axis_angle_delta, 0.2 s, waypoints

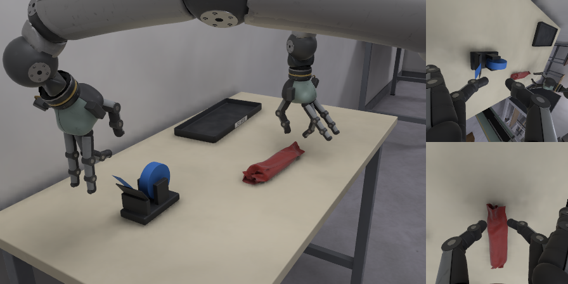R 578 -97 71, 0 -1 -100, -99 -13 0, 36, tips 0 -28 145, 23 102 129, 0 26 146, -23 101 131. L 645 447 192, 14 -60 -78, 19 -76 62, 30, tips 0 24 145, 23 -99 132, 0 -23 146, -23 -103 129. Base. Camera -31 864 510, 64 -66 -39, -72 -69 -2

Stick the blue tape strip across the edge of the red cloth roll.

right position: -0.1 0.0 0.1; rotation: 0.77 -0.63 0.09 0.1; gripper: 3.6; thumb: 0.0 0.0 0.0; index: 0.0 0.0 0.0; middle: 0.0 0.0 0.0; ring: 0.0 0.2 -0.2
left position: -0.2 0.0 0.0; rotation: 0.51 -0.13 0.85 0.2; gripper: 3.0; thumb: 0.0 0.0 0.0; index: 0.0 -0.3 -0.3; middle: 0.0 0.0 0.0; ring: 0.0 -0.1 0.0
base: 0.0 0.0 0.0
